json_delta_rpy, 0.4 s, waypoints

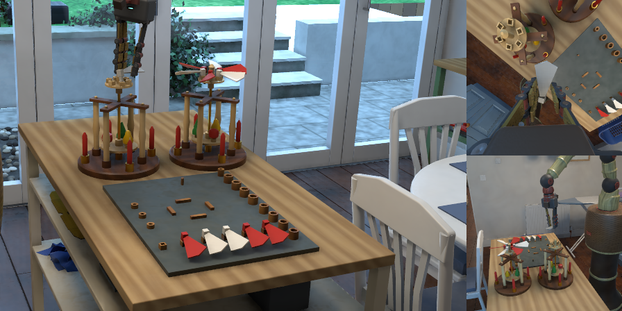R 590 122 1119, -11 3 -99, 56 -82 -9, 27. Base. Camera -308 -1543 1561, 56 75 -33, 81 -58 5

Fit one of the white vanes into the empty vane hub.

{"arm": {"position": {"x": 39.6, "y": 118.4, "z": 25.0}, "rotation": {"roll": 8.7, "pitch": 2.7, "yaw": 34.5}, "grip": 0.17}, "base": {"forward": -0.1, "left": 0.0, "turn_left": 0.0}}
